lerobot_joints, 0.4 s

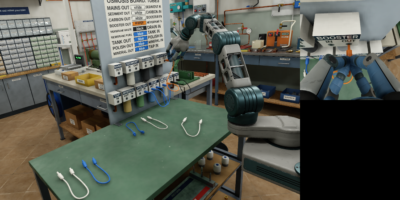R joints -32 68 29 49 -44 59 149, 733 -114 314, 65 -2 -76, -57 -68 -46, 1, tips 0 -8 158, 10 0 159, 0 11 157, -12 0 158. Torso joints 579. Base. Camera -134 903 538, 69 -64 -34, -70 -71 -8
{"j1.pos": -32.0, "j2.pos": 67.7, "j3.pos": 29.0, "j4.pos": 48.7, "j5.pos": -44.4, "j6.pos": 59.3, "j7.pos": 148.7, "grip.pos": 0, "thumb_x.pos": 0.0, "thumb_y.pos": -8.2, "thumb_z.pos": 158.5, "index_x.pos": 10.5, "index_y.pos": 0.0, "index_z.pos": 158.6, "middle_x.pos": 0.0, "middle_y.pos": 11.4, "middle_z.pos": 157.5, "ring_x.pos": -12.3, "ring_y.pos": 0.0, "ring_z.pos": 158.0, "t1.pos": 578.8, "forward.pos": 0.0, "left.pos": 0.0, "turn_left.pos": 0.0}

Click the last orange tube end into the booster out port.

{"j1.pos": -33.5, "j2.pos": 68.8, "j3.pos": 30.2, "j4.pos": 48.5, "j5.pos": -42.4, "j6.pos": 58.4, "j7.pos": 147.1, "grip.pos": 0, "thumb_x.pos": 0.0, "thumb_y.pos": 2.9, "thumb_z.pos": 152.3, "index_x.pos": -5.7, "index_y.pos": 0.0, "index_z.pos": 149.1, "middle_x.pos": 0.0, "middle_y.pos": -2.4, "middle_z.pos": 149.5, "ring_x.pos": 3.1, "ring_y.pos": 0.0, "ring_z.pos": 149.7, "t1.pos": 578.8, "forward.pos": 0.0, "left.pos": 0.0, "turn_left.pos": 0.0}
